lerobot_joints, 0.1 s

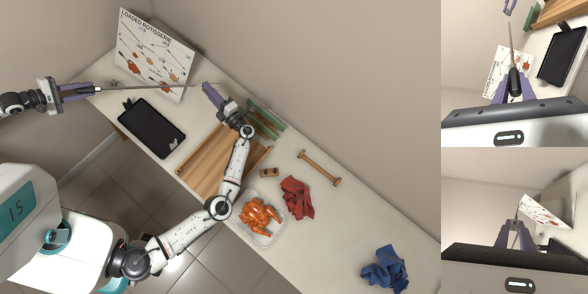R joints 78 42 -68 42 -21 57 7, 740 -257 313, 59 81 -4, -5 -1 -100, 23. L joints 94 67 -84 110 -89 33 -49, 595 175 304, 68 -60 -42, -64 -23 -73, 27. Torso joints 391. Base. Camera 169 -391 1286, 33 1 -94, 27 -96 9
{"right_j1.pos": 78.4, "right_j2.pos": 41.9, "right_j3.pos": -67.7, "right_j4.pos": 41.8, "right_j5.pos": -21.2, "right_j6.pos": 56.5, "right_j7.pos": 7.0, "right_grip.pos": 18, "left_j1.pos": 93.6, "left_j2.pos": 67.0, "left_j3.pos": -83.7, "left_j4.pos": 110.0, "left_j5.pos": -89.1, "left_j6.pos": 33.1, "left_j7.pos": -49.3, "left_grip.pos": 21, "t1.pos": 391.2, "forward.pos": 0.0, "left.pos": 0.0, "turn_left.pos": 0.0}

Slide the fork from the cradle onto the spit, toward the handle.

{"right_j1.pos": 78.2, "right_j2.pos": 40.8, "right_j3.pos": -67.5, "right_j4.pos": 40.0, "right_j5.pos": -20.9, "right_j6.pos": 57.3, "right_j7.pos": 6.3, "right_grip.pos": 0, "left_j1.pos": 93.2, "left_j2.pos": 67.3, "left_j3.pos": -83.7, "left_j4.pos": 110.2, "left_j5.pos": -88.9, "left_j6.pos": 32.1, "left_j7.pos": -49.4, "left_grip.pos": 0, "t1.pos": 391.2, "forward.pos": 0.0, "left.pos": 0.0, "turn_left.pos": 0.0}
